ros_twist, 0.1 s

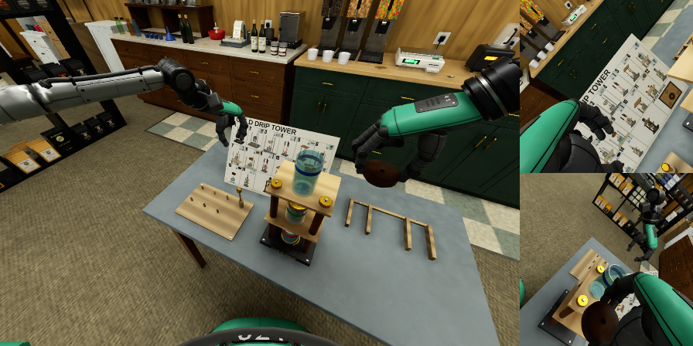R 336 -213 1155, 0 0 -100, 41 91 0, 49, tips 15 13 124, 23 78 125, 6 77 125, -10 42 56, -22 42 51. L 560 80 1062, 1 0 -100, -69 72 -1, 36, tips 15 -21 124, 24 -73 125, 6 -72 126, -10 -40 66, -22 -39 59. Base. Head 0 43. Camera 104 0 1387, 70 0 -72, 0 -100 0

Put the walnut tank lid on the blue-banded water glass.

right_twist: {linear: {x: 0.113, y: 0.178, z: 0.102}, angular: {x: 0.00, y: 0.00, z: 0.00}}
right_gripper: {position: 0.034}
right_thumb: {thumb_x: 0.000, thumb_y: 0.000, thumb_z: 0.000}
right_index: {index_x: 0.000, index_y: 0.000, index_z: 0.000}
right_middle: {middle_x: 0.000, middle_y: 0.000, middle_z: 0.000}
right_ring: {ring_x: 0.000, ring_y: 0.000, ring_z: 0.000}
right_little: {little_x: 0.000, little_y: 0.000, little_z: 0.000}
left_twist: {linear: {x: 0.000, y: 0.000, z: 0.000}, angular: {x: 0.00, y: 0.00, z: 0.00}}
left_gripper: {position: 0.036}
left_thumb: {thumb_x: 0.000, thumb_y: 0.000, thumb_z: 0.000}
left_index: {index_x: 0.000, index_y: 0.000, index_z: 0.000}
left_middle: {middle_x: 0.000, middle_y: 0.000, middle_z: 0.000}
left_ring: {ring_x: 0.000, ring_y: 0.000, ring_z: 0.000}
left_little: {little_x: 0.000, little_y: 0.000, little_z: 0.000}
cmd_vel: {linear: {x: 0.000, y: 0.000}, angular: {z: 0.00}}
head: {pan: 0.00, tilt: 0.00}
